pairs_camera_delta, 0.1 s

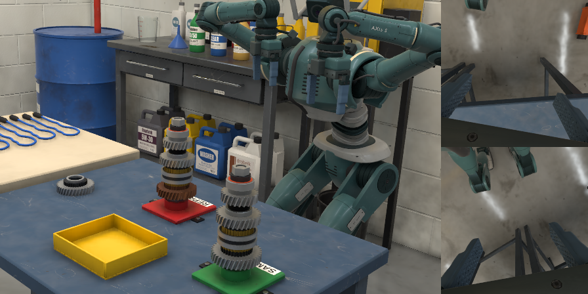R 133 -206 1869, -1 95 30, 43 28 -86, 90. L 261 -107 1544, -4 96 29, 48 27 -84, 110. Base. Camera 1362, 4 -96 -29

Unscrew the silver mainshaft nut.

R: position x=-16 y=+10 z=-5 rotation rx=+1.5 ry=+17.6 rz=-4.4 grip=-1 | L: position x=+0 y=+0 z=+0
